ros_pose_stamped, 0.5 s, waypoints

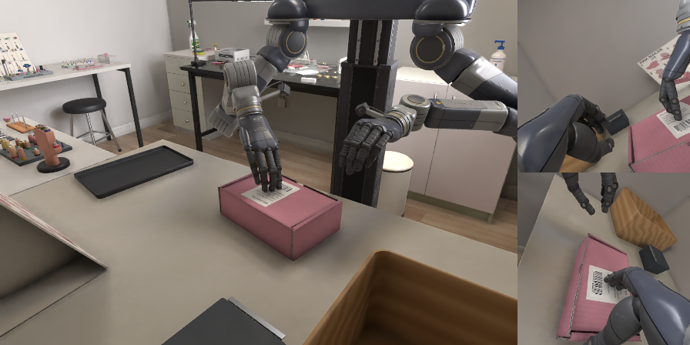R 469 -64 867, -1 -2 -100, 60 80 -3, 96, tips 15 -12 123, 22 106 124, 4 106 125, -13 106 122, -28 105 102. L 462 129 930, 69 -21 -69, -68 12 -72, 14, tips 15 -32 124, 21 -62 125, 4 -62 126, -13 -62 121, -27 -64 109. Base. Camera 1107 312 1242, -76 -47 -45, -52 86 -2
right_pose: {position: {x: 0.4687, y: -0.0639, z: 0.8671}, orientation: {x: -0.314, y: -0.949, z: 0.013, w: 0.002}}
right_gripper: {position: 0.0960}
right_thumb: {thumb_x: 0.0149, thumb_y: -0.0118, thumb_z: 0.1226}
right_index: {index_x: 0.0216, index_y: 0.1057, index_z: 0.1242}
right_middle: {middle_x: 0.0041, middle_y: 0.1059, middle_z: 0.1245}
right_ring: {ring_x: -0.0127, ring_y: 0.1064, ring_z: 0.1217}
right_little: {little_x: -0.0281, little_y: 0.1048, little_z: 0.1020}
left_pose: {position: {x: 0.4620, y: 0.1285, z: 0.9305}, orientation: {x: -0.576, y: 0.716, z: -0.326, w: 0.221}}
left_gripper: {position: 0.0145}
left_thumb: {thumb_x: 0.0148, thumb_y: -0.0322, thumb_z: 0.1242}
left_index: {index_x: 0.0211, index_y: -0.0617, index_z: 0.1254}
left_middle: {middle_x: 0.0035, middle_y: -0.0616, middle_z: 0.1258}
left_ring: {ring_x: -0.0128, ring_y: -0.0615, ring_z: 0.1214}
left_little: {little_x: -0.0272, little_y: -0.0640, little_z: 0.1094}
base: {forward: 0.0000, left: 0.0000, turn_left: 0.000}

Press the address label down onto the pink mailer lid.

right_pose: {position: {x: 0.4505, y: -0.0594, z: 0.8860}, orientation: {x: -0.314, y: -0.949, z: 0.017, w: 0.006}}
right_gripper: {position: 0.0955}
right_thumb: {thumb_x: 0.0147, thumb_y: -0.0115, thumb_z: 0.1235}
right_index: {index_x: 0.0222, index_y: 0.1054, index_z: 0.1245}
right_middle: {middle_x: 0.0039, middle_y: 0.1066, middle_z: 0.1252}
right_ring: {ring_x: -0.0126, ring_y: 0.1066, ring_z: 0.1217}
right_little: {little_x: -0.0281, little_y: 0.1049, little_z: 0.1020}
left_pose: {position: {x: 0.4630, y: 0.1275, z: 0.9295}, orientation: {x: -0.577, y: 0.716, z: -0.325, w: 0.222}}
left_thumb: {thumb_x: 0.0147, thumb_y: -0.0316, thumb_z: 0.1243}
left_ring: {ring_x: -0.0129, ring_y: -0.0616, ring_z: 0.1214}
base: {forward: -0.0001, left: 0.0000, turn_left: 0.000}
